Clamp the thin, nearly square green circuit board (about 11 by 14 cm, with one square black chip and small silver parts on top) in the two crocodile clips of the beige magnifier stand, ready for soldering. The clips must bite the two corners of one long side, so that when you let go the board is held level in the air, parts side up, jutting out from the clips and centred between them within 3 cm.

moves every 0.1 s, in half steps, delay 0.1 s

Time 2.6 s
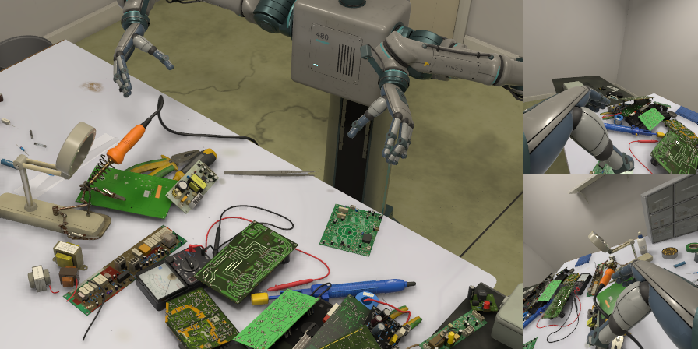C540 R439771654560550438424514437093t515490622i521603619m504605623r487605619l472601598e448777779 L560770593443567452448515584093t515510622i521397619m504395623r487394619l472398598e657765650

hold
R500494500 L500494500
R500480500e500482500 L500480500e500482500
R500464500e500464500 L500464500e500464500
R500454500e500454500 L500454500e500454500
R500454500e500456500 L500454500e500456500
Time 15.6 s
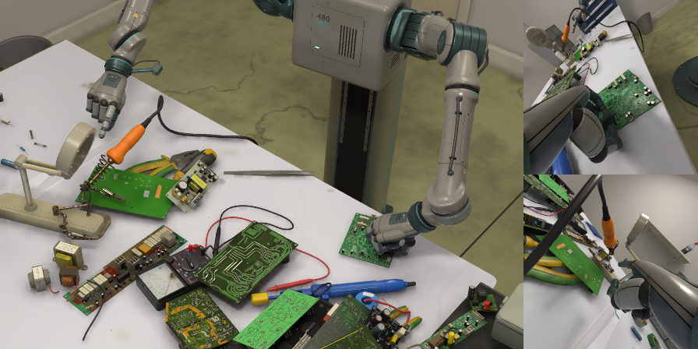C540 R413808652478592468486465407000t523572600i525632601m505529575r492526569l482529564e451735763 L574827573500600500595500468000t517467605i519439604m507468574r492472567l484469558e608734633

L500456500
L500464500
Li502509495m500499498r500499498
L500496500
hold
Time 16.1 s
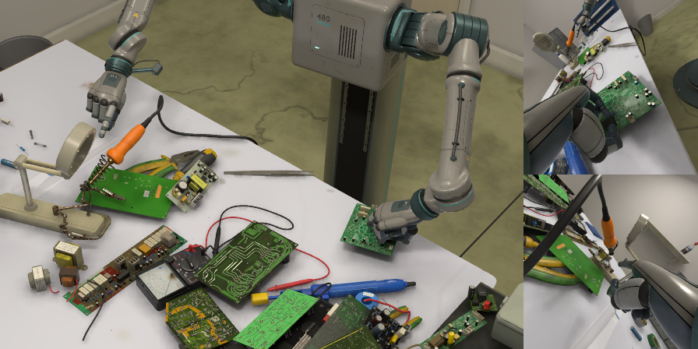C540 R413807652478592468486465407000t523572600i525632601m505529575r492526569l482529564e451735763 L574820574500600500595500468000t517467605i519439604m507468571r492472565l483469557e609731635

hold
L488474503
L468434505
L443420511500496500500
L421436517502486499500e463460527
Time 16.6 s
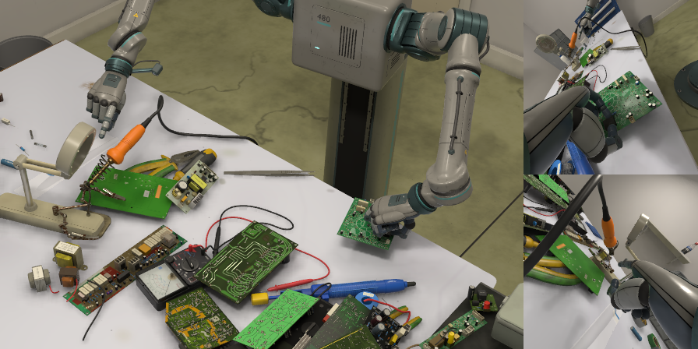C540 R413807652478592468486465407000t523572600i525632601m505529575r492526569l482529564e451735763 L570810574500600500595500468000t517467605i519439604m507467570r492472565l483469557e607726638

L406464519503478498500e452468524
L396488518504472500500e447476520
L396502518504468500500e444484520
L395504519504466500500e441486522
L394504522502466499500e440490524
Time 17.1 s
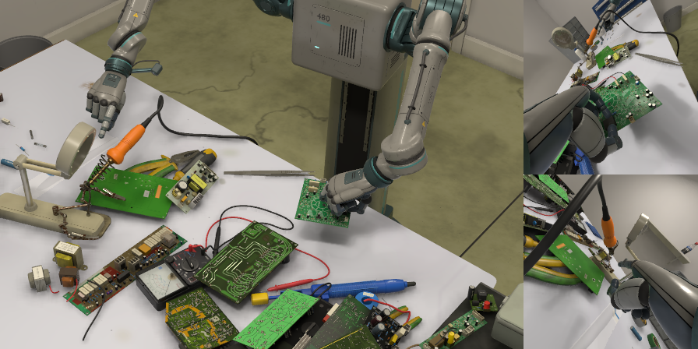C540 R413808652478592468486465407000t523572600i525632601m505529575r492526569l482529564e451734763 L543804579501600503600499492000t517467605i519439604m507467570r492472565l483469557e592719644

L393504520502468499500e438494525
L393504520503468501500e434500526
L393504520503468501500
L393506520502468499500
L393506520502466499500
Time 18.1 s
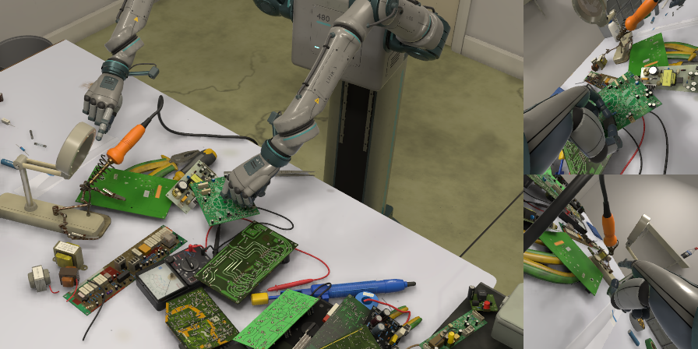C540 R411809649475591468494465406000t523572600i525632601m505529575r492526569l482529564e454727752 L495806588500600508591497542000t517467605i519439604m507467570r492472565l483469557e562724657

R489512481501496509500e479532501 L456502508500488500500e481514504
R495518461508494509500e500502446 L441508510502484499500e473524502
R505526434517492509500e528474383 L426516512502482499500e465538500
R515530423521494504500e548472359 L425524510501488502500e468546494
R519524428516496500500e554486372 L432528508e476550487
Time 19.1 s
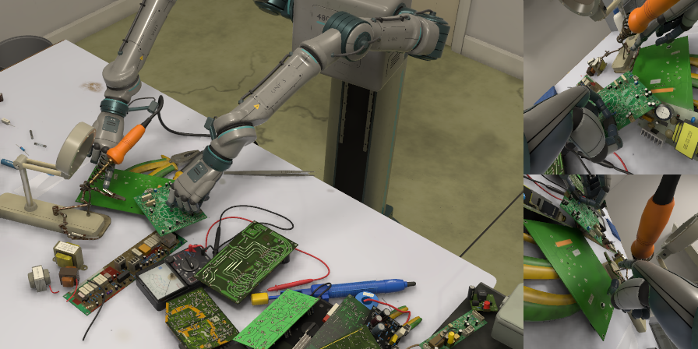C540 R413817625471593479503479402000t523572600i525632601m505529575r492526569l482529564e464728717 L466815592500600509584495554000t518467605i519439605m507467570r492472565l483469557e551743654

hold
hold
hold
hold
hold
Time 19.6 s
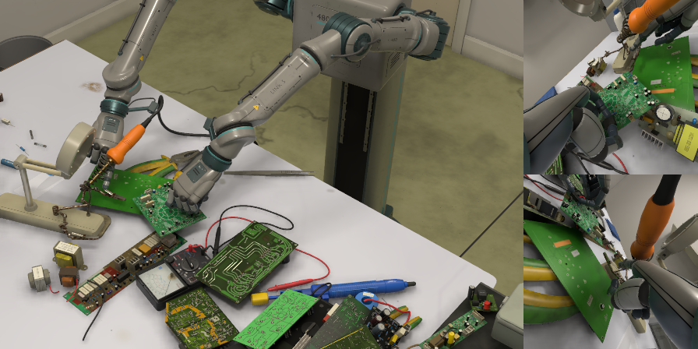C540 R413817625471593479503479402000t523572600i525632601m505529575r492526569l482529564e463728717 L467815592499600509584496554000t518467605i519439605m507467570r492472564l483469557e551743654

hold
R493506492500502500500 L496500500
R487512487501502502500 L488500500497502499500
R490518487 L488502500
R493522492 L490500499497502499500e500510493
R496522498 L493498500e504506491
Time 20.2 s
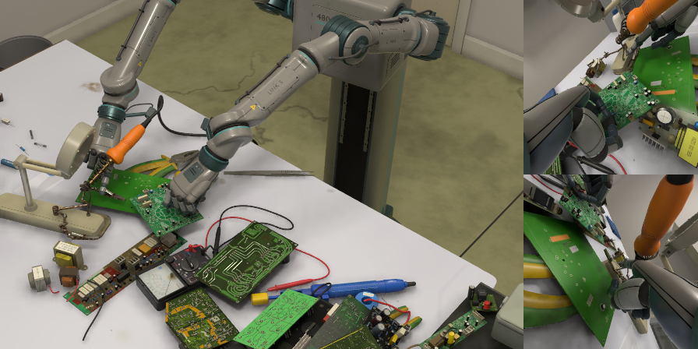C540 R411820623470593480503479402000t523572599i525633600m505529575r492526569l482529564e462731714 L464815592500600507585496553000t518467605i519439605m507467570r492472564l483469557e550746653

R498526501 L496500500e507502496
R499532503i501495505
R498536504i503493506
R497538507i505492508
R499540505 Lt500494495
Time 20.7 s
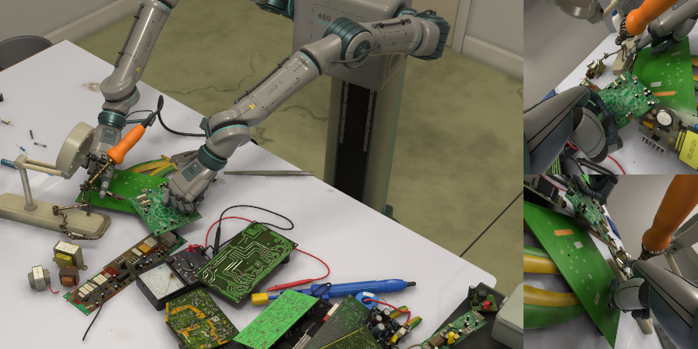C540 R411824622470593477503477403000t523572600i524639593m505529575r492526569l482529564e457736717 L464815592500600506585497553000t518467605i519439605m507467570r492472564l483469557e550746652

R500538504
R501534506t499498499
Rt499492502
Rt497487505
Rt497487505
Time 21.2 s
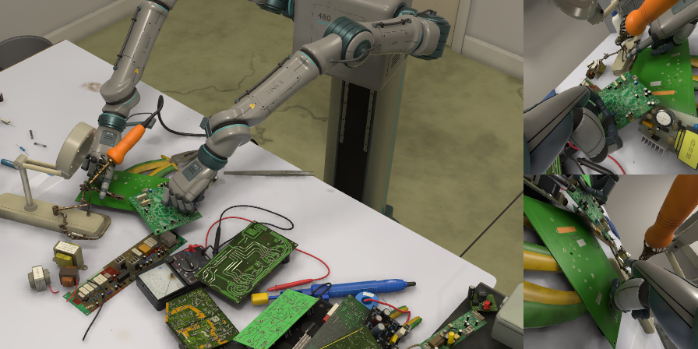C540 R411825622470592476502475403000t522570597i524640592m505528575r492526569l482529564e456738718 L464815592500600506585497553000t518467605i519439605m507467570r492472564l483469557e550746652

Rt497488504
Rt498492501
Rt500499497
Rt503506492 L495504496
Rt505511488 L492506495
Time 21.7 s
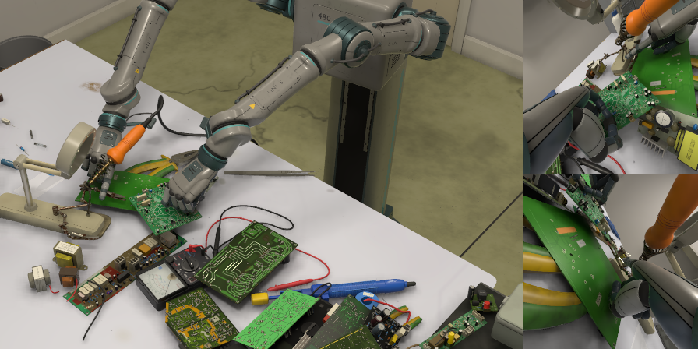C540 R411825622470592476502475403003t522566592i524641592m505528574r492526569l482529564e456737718 L464815592500600506585497553000t518467605i519439605m507467570r492472564l483469557e550746652

Rt506514485
Rt506513486
R501528506t499504502
Rt494496513
Rt492493516
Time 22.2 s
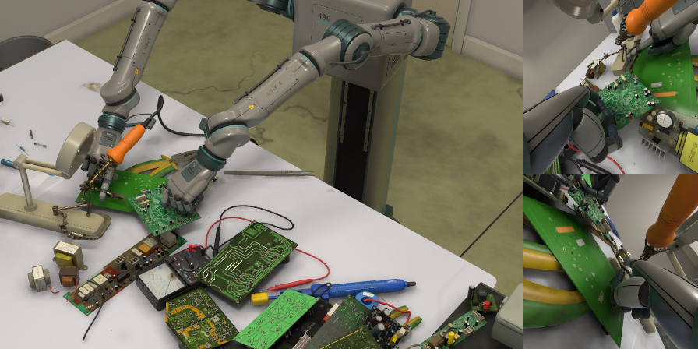C540 R411825622470592476502475403000t526579585i524641591m505528574r492526569l482529564e456738718 L464815592500600506585497553000t518467605i519439605m507467570r492472564l483469557e550747652

Rt494494512 L491504501
Rt496496507 L486504504
Rt500495504 L483504506
Rt500492503 L483504503
Rt498488505 L487504501501498502500
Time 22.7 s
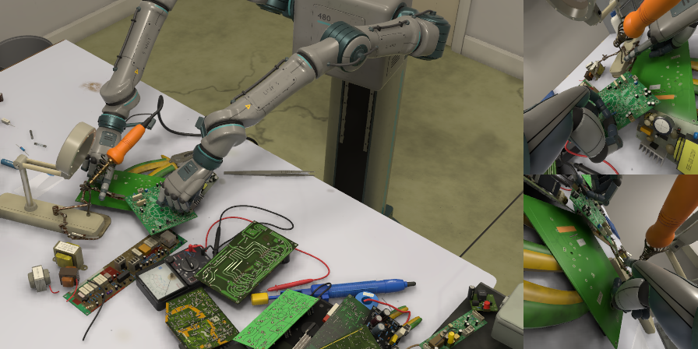C540 R411825622470592476502475403000t522573594i524641591m505528574r492526569l482529564e456738718 L461815593500600506585497553000t518467605i519439605m507467570r492472564l483469557e549750653

Rt497488505
Rt497488504 L496502498500500500500
Rt498492502
Rt500498498m501501500
Rt502504494
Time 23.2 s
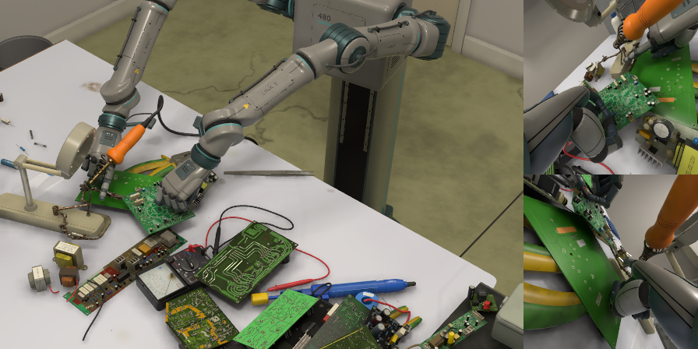C540 R411825622470592476502475403003t521566593i524641591m504528574r492526569l482529564e456738718 L460815593499600507584497554000t518467605i519439605m507467570r492472564l483469557e548750653

Rt504509490
Rt505512488
Rt505512489 Lt499495495
Rt500505502
Rt495498510
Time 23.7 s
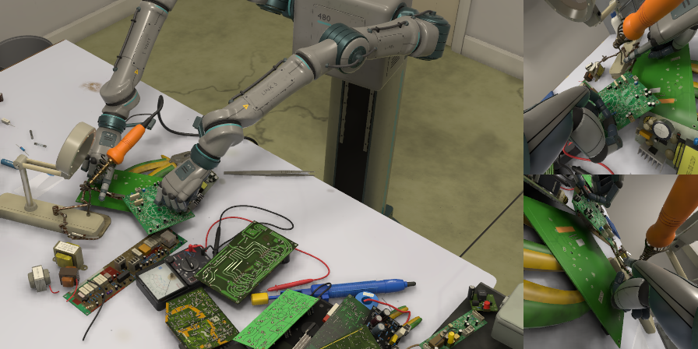C540 R411826622470592476502475403000t527579581i524641591m506529574r492526569l482529564e456738718 L460815593499600507584497554000t517467604i519439605m507467570r492472564l483469557e548750653

R501522506t493494514
R501504506t494495510
R500488504t496497507
R502478503
R502476503
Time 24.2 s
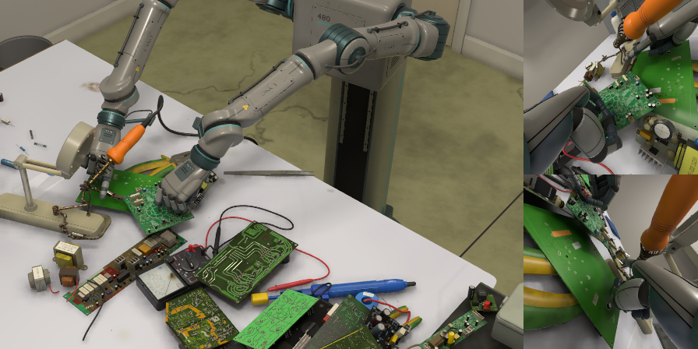C540 R411822622470593478502478403000t520574596i528635598m505529574r492526569l482529564e460733716 L460816593500600507584497554000t517467604i519439605m507467570r492472564l483469557e548750653

R500480504t498499502i502495505
R500488500i502496503
hold
hold
Ri500500501
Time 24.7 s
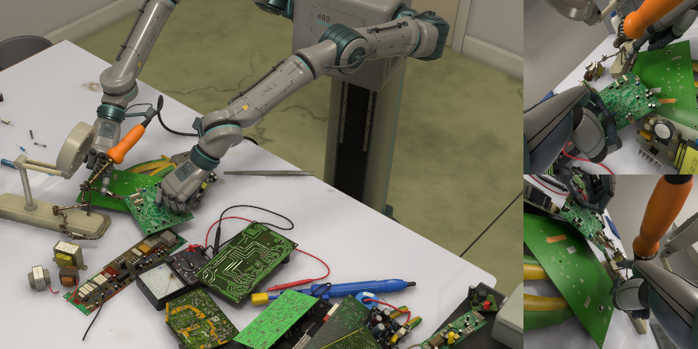C540 R411819622470593480502479402000t520574597i530629604m505529574r492526569l482529564e463730714 L460816593500600507584497554000t517467604i519439605m507467570r492472564l483469557e548750653

hold
R498504501
R499516503
R499528503
R499536503e485522502
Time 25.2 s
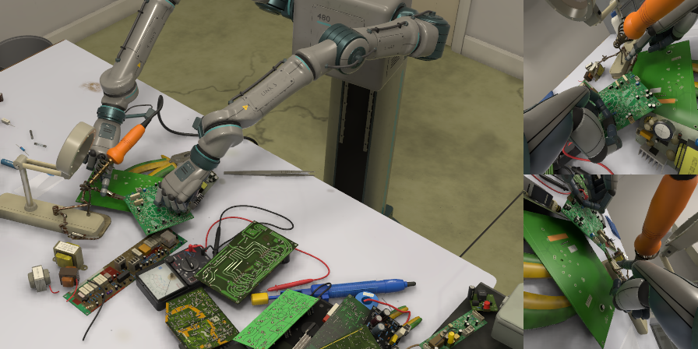C540 R411820623470593479503479402000t520574597i529632601m505529574r492526569l482529564e461732715 L460815593499600507584497554000t517467604i519439605m507467570r492472564l483469557e548750653

R499542503i502495504e484524500
R499548503e486524499
R498548504i503492508
R499542505
R500536507
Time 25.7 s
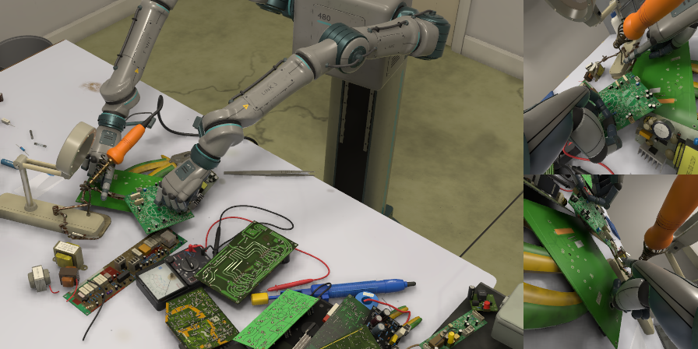C540 R411825622470592476503475403000t520574597i527640592m505529574r492526569l482529564e456737718 L460815593499600507584497554000t517467604i519439605m507467570r492472564l483469557e548750653

hold
hold
L495504496501494502500e504498495
L494504494502490503500e504498495
hold
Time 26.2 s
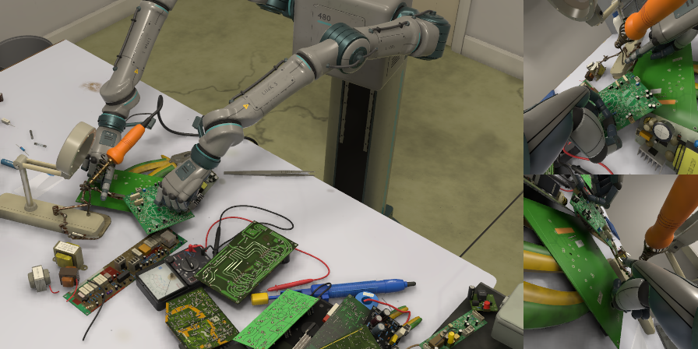C540 R411825622470592475502475403000t520574597i527640592m505529574r492526569l482529564e456738718 L460815593498600507582498557000t517467604i519439605m507467570r492472564l483469557e549750653

hold
hold
R500522507 L497506495
R500512507 L496506493
R501506506
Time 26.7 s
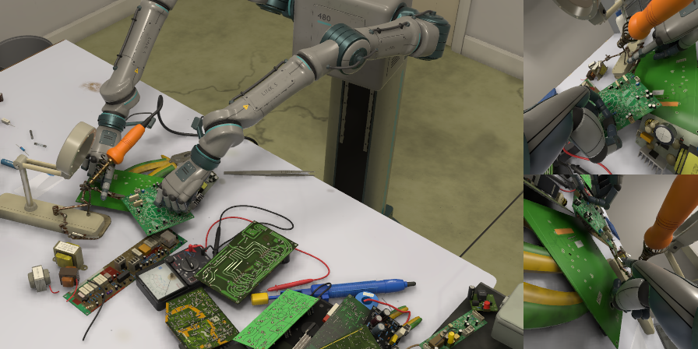C540 R411824622470592476503475403000t520574597i528639594m505529574r492526569l482529564e457736718 L460816592497600507582498557000t517467604i519439605m507467570r492472564l483469557e549751652

R500502507 L498502497
R499496505
R498492504
R499490503
R499486503i501493506
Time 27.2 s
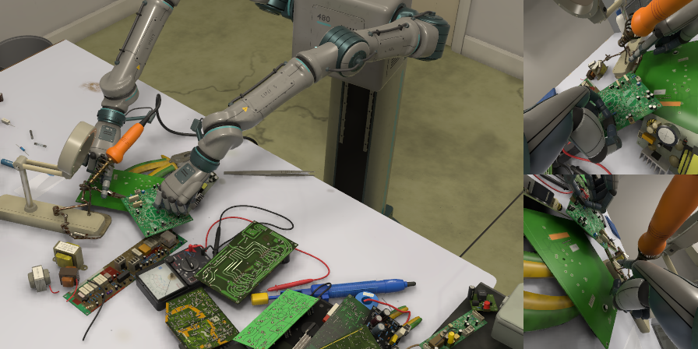C540 R411820622470593479502479402000t520574597i530632601m505529574r492526569l482529564e462732714 L459816592498600507582498557000t517467604i519439605m507467570r492472564l483469557e549751652

R499490503i502494505
R500496500i502495504
R500500500
hold
hold
hold
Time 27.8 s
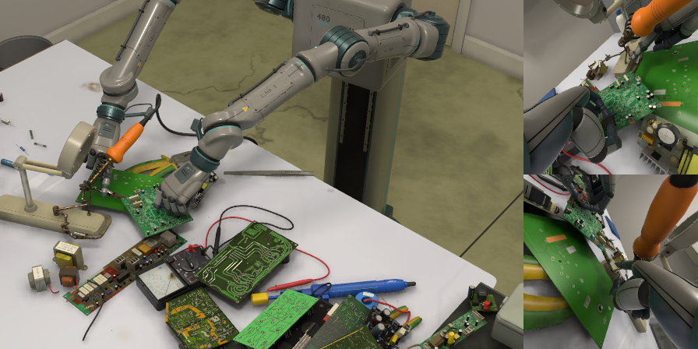C540 R411819622470593480502479402000t520574597i532627605m505529574r492526569l482529564e463730714 L459816592498600507582498557000t517467604i519439605m507467570r492472564l483469557e549751652

hold
L501500502
L502498503
hold
L502498499
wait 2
R498508504503496501500
